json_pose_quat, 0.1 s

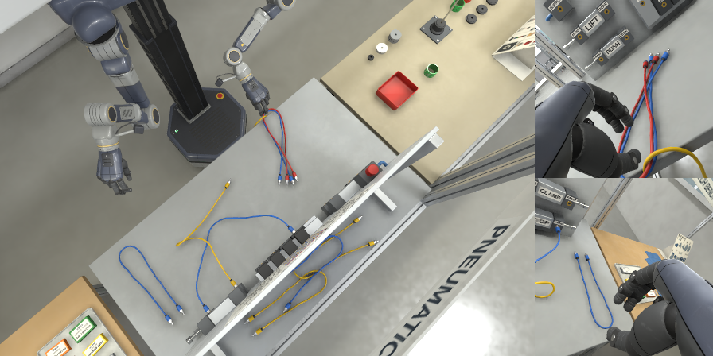R 414 -459 1151, 22 -17 -96, 73 -62 28, 27, tips 15 26 125, 24 68 126, 6 68 125, -10 40 66, -22 39 60. L 425 103 925, 34 -2 -94, -94 4 -34, 27, tips 15 -26 124, 23 -68 125, 6 -68 125, -10 -41 66, -21 -39 59. Base. Camera 892 -277 2173, -18 16 -97, 67 74 0
{"right": {"position": [0.414, -0.459, 1.151], "rotation": [0.123, 0.898, 0.417, 0.067], "gripper": 0.027, "thumb": [0.015, 0.026, 0.125], "index": [0.024, 0.068, 0.126], "middle": [0.006, 0.068, 0.125], "ring": [-0.010, 0.040, 0.066], "little": [-0.022, 0.039, 0.060]}, "left": {"position": [0.425, 0.103, 0.925], "rotation": [0.120, -0.681, 0.711, -0.127], "gripper": 0.027, "thumb": [0.015, -0.026, 0.124], "index": [0.023, -0.068, 0.125], "middle": [0.006, -0.068, 0.125], "ring": [-0.010, -0.041, 0.066], "little": [-0.021, -0.039, 0.059]}, "base": [0.000, 0.000, 0.000]}

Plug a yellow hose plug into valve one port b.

{"left": {"position": [0.424, 0.098, 0.919], "rotation": [0.126, -0.685, 0.708, -0.119], "gripper": 0.028, "thumb": [0.015, -0.024, 0.124], "index": [0.023, -0.070, 0.125], "middle": [0.006, -0.070, 0.125]}}
